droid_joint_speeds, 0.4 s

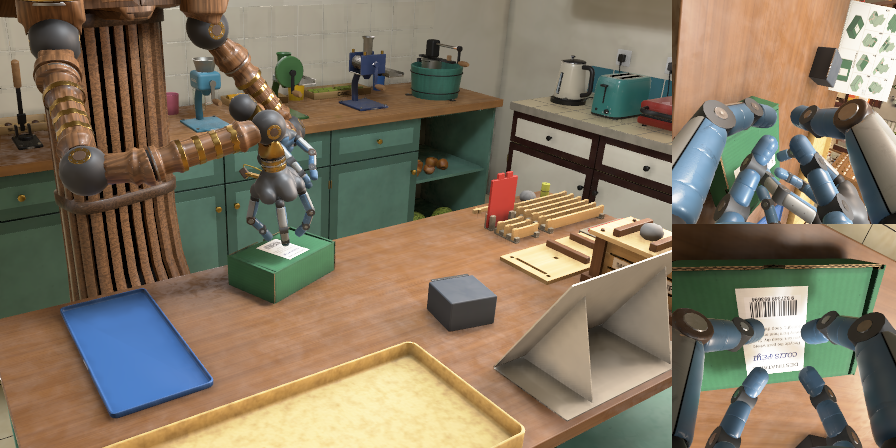R joints 28 59 -81 100 64 -94 16, 651 11 127, 1 16 -99, 65 75 13, 56, tips 0 -40 178, 36 0 178, 0 36 178, -38 0 178. L joints 80 41 -120 147 -12 -93 -77, 564 179 203, 82 6 -58, 35 74 58, 26, tips 0 23 179, 23 0 179, 0 -23 179, -23 0 179. Torso joints 369. Base. Camera 1764 -1063 807, -61 69 -39, 75 67 2

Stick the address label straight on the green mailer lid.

[0.00, 0.00, 0.00, 0.00, 0.00, 0.00, 0.00, 0.69, 0.000, -0.002, 0.002, 0.008, 0.000, 0.002, 0.000, 0.007, 0.002, -0.003, 0.000, 0.001, -0.01, 0.00, 0.00, 0.00, -0.01, 0.00, 0.00, 0.87, 0.000, 0.000, 0.000, 0.000, 0.000, 0.000, 0.000, 0.000, 0.000, 0.000, 0.000, 0.000, 0.000, 0.000, 0.000, 0.000]
